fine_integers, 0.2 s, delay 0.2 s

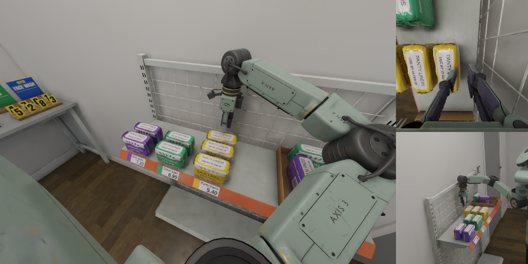R 675 166 113, -1 0 -100, 99 12 0, 24. Base. Camera 229 42 457, 66 38 -65, 50 -87 0
67483,16609,11321,-20791,-23476,18,2433,0,0,0

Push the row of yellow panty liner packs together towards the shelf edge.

68696,16727,7536,-20819,-23502,-21,789,1,0,0
